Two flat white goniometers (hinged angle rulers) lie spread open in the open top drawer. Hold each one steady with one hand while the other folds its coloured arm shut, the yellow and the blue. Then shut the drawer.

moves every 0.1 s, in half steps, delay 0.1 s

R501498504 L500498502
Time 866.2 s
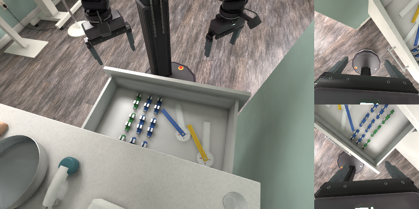C560 R455593351500600500411500454110e393497380 L549613370500600500411500455110e546591455

R500498502
R504498498498498498500
R509498491495496495500
R514498484491496491500
R519498477489494489500 L501500504
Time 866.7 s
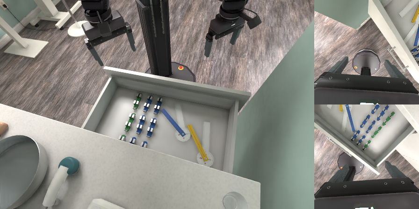C560 R456593349503600498412501453110e392499381 L549613370500600500411500455110e546591455

R524496471486490488500e488528504
R529494462482488484500
R535492455478488483500
R536486447473490481500
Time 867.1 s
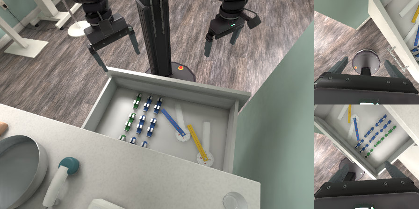C560 R462592341514598486416505446110e389506383 L549613370500600500411500455110e546591455

R537482443469490482500
R539478439465490482500
R536472433463490483500
R533468429462492485500
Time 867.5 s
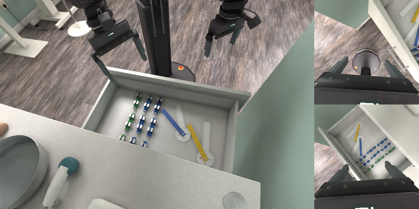C560 R469589329527591468421503439110e386515385 L549613370500600500411500455110e546591455

R529464428460496487500e502580514
R525460428460500489500e506590515
R521458429461504491500e518594512
R515460431463508495500e527592509
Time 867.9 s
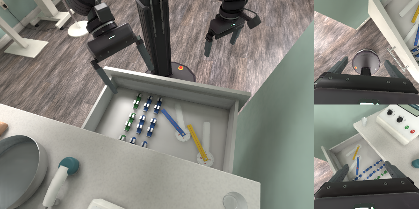C560 R475582312537575445423492437110e386535389 L549613370500600500411500455110e546591455

R512462438466510498500e537594509
R509464444470514502500e545594506
R506472451474516503500e557592505
R505478459481516507500e565586504
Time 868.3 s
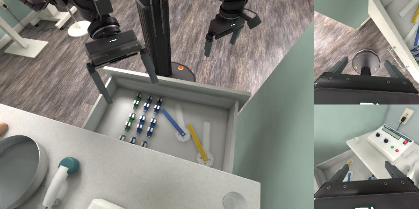C560 R478573296532556424418477448110e397560391 L549614370500600500411500455110e546591455

R506484467489516507500e575578501
R513490478495516509500e583572499
R519500488500514512500e589564499
R526504497505510511500e591554498
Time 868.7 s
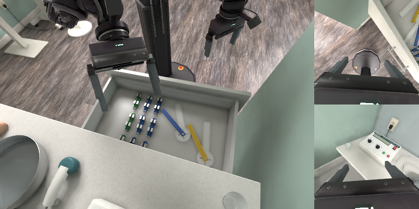C560 R479571289521553417414469459110e410573391 L549613370500600500411500455110e546591455

R533508506513508510500e592542496
R540510513517506508500e594532496
R544516516521504503500e591524498
R549520522524504497500e589518499
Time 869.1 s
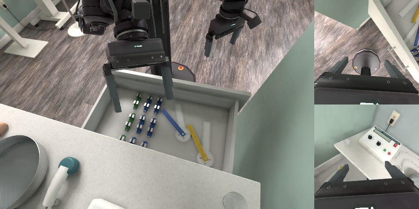C560 R488574290511563423414467461110e436585391 L549614370500600500411500455110e546591455

R551520524527506490500e587510499
R552522526528508486500
R552526528528510484500
R550528528530512482500
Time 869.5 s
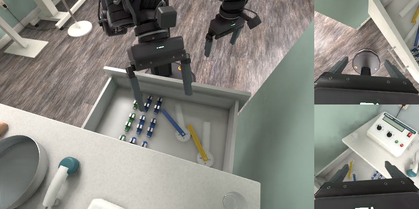C560 R499580294513577438410483460110e454587392 L549613370500600500411500455110e546591455

R548526530530514480500
R548524530528514480500
R544522529526512483500
R540518525522512485500
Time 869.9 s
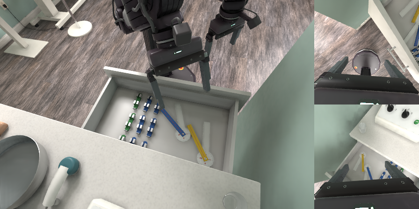C560 R510586300520587454405505468110e468586395 L549613370500600500411500455110e546591455

R533514524519510488500
R527510521515508490500
R520506516511506493500
R511502511508502497500
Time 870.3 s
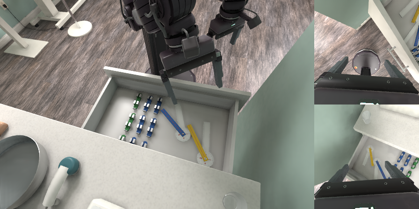C560 R516589304525590464404516475110e473585396 L549613370500600500411500455110e546591455

hold
hold
R500498502 L500498502
hold
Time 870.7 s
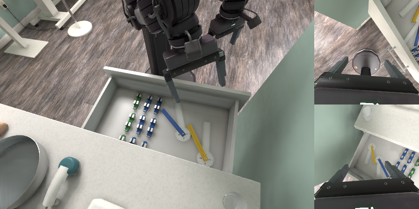C560 R518589305526591467404519477110e474584396 L549613370500600500411500455110e546591455

hold
hold
hold
R501498506
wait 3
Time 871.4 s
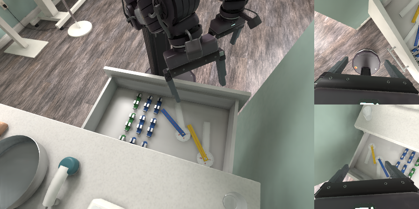C560 R518589306526591467404519477110e474584396 L549613370500600500411500455110e546591455

R503510492496500499493 L496496499494502501496
R507524477492498497476 L491490495488506500487
R511546460486494498500 L485484490482512498500
R515562446480492499466 L480480482476516499479
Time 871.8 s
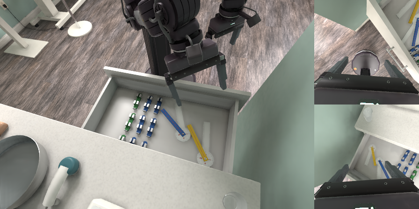C560 R519592303527590464405519476110e473585396 L548612370500600496410498457108e546591456

R520572437482490502500 L477478479472518500500
R522576435489488507483 L477476479468520500489
R522576435498490516500 L477476479468520500500
R520570439503492522500 L475476479468518500490
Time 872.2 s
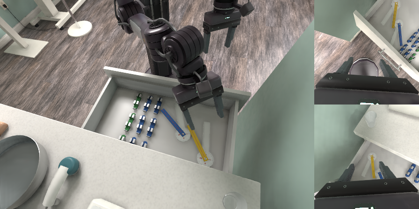C560 R524610288527586457407512466075e466581386 L543607364498596472404490473076e545593462

R514552452505492520500 L475474479468518500500
R508536469504494514500 L477474481468520500490
R504516487501498508500 L475474481468520500500
L475476481468520500490
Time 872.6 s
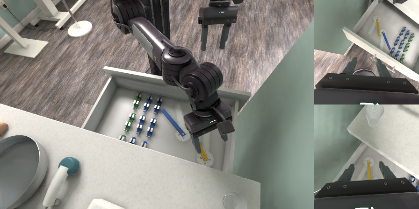C560 R527622278517591461408501462075e469573376 L537602359492587450402486490056e544594468

R498496502 L475474481468520500500
L475476481468518500490
L475476477468518500500
L477476477468520500489
